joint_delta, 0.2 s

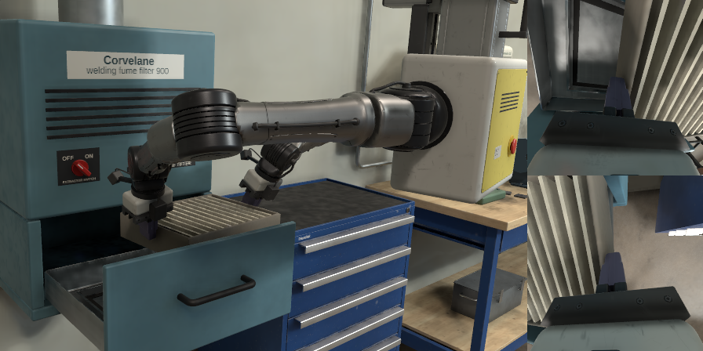R joints 77 7 -98 100 -133 81 104, 489 89 153, 47 9 -88, -6 -99 -13, 0. L joints 92 66 -113 98 -89 52 21, 530 397 152, 23 -20 -95, -17 -97 16, 0. Torso joints 542. Base. Camera -339 1197 550, 56 -80 -22, -81 -58 4

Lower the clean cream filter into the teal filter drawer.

R479425491406484484517500 L463491510414563480376500 B500500500
